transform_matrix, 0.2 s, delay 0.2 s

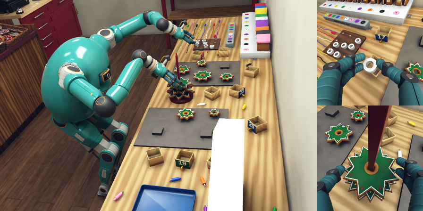R 594 -101 101, 65 28 -71, 45 -89 6, 100, tips 0 -59 145, 12 58 146, -12 59 146. L 607 329 130, 60 48 -64, 45 -86 -22, 21, tips 0 20 146, 12 -17 146, -12 -19 147. Base. Camera 920 -1399 866, -27 79 -56, 96 23 -14
right matrix: 0.614 0.448 0.650 0.594 0.357 -0.892 0.278 -0.101 0.704 0.061 -0.708 0.101; gripper: 0.100; thumb: 0.000 -0.059 0.145; index: 0.012 0.058 0.146; middle: -0.012 0.059 0.146
left matrix: 0.656 0.454 0.603 0.607 0.156 -0.863 0.480 0.329 0.738 -0.220 -0.638 0.130; gripper: 0.021; thumb: 0.000 0.020 0.146; index: 0.012 -0.017 0.146; middle: -0.012 -0.019 0.147
base: 0.000 0.000 0.000

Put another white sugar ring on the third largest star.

right matrix: 0.588 0.495 0.639 0.563 0.391 -0.866 0.310 -0.144 0.708 0.068 -0.703 0.125; middle: -0.012 0.058 0.146
left matrix: 0.673 0.210 0.709 0.605 -0.023 -0.952 0.305 0.238 0.739 -0.222 -0.636 0.168; gripper: 0.020; thumb: 0.000 0.019 0.145; index: 0.012 -0.019 0.146; middle: -0.012 -0.016 0.146
